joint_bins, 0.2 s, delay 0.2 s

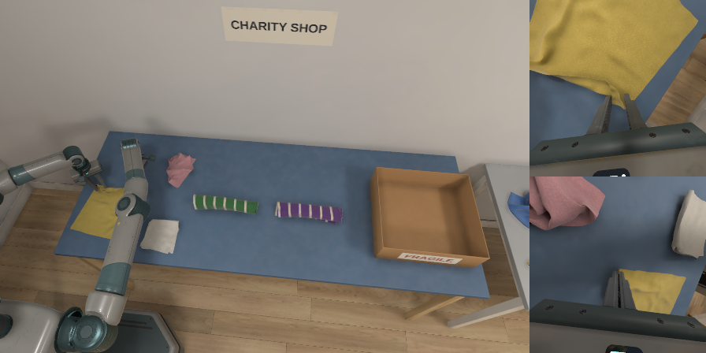R joints 94 3 -110 31 117 -99 -63, 739 -106 847, -31 0 -95, -95 0 31, 2. L joints 99 18 -108 68 104 -79 82, 737 118 849, 0 0 -100, -57 82 0, 30. Torso joints 594. Base. Camera 3 -807 2245, 53 7 -85, 10 -99 -2

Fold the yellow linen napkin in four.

128 128 128 128 128 128 128 0 129 128 130 126 129 125 120 60 128 128 128 128
